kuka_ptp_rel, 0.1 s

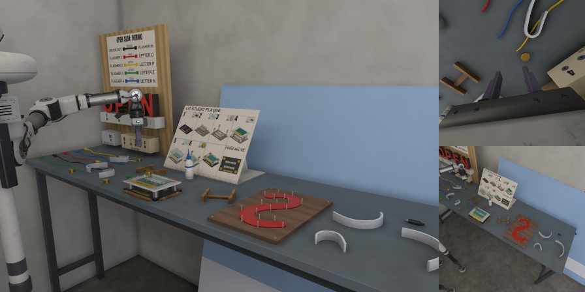R joints -33 105 88 77 -105 -95 4, 828 -75 98, 0 -1 -100, 76 65 -1, 44. Torso joints 522. Base. Camera -463 -1050 406, 90 39 -21, 40 -92 -2

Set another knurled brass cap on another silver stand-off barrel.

PTP_REL {A1 0.09, A2 -0.68, A3 0.71, A4 -1.00, A5 0.93, A6 0.68, A7 -3.72}
